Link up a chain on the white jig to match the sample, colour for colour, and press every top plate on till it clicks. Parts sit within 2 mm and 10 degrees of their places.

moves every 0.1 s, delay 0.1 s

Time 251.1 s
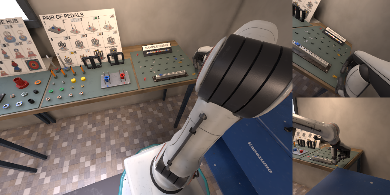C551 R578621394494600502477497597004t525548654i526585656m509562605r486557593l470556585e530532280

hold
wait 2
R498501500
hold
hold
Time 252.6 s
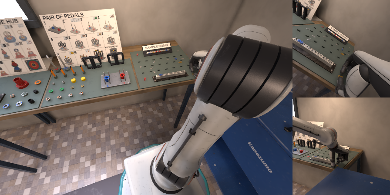C551 R574628394494600502477497597004t525548654i526585656m509562605r486557593l470556585e530532280

R499504499
hold
Ri499501501
hold
Rt499500501
R499502500
R499503500
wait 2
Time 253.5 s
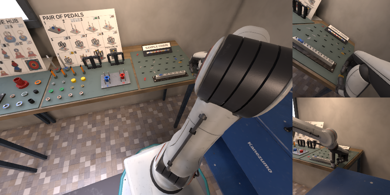C551 R574629394494600502477497597003t524548654i525585656m509562605r486557593l470556585e530532280

R499501500t500504501i501496501
R499498500
Rt500504500i500495500
Rt500504500i500494500
Rt500504500i500494500
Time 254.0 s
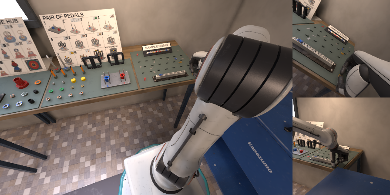C551 R574628394494600502477497597000t524553655i526579657m509561605r486557593l470556585e530532280

Rt500504500i501494500
Rt500500499i500498499
Rt501502498i501496497m500500498r500500498l500500498
Rt501503497m500499495r500500496l500500496
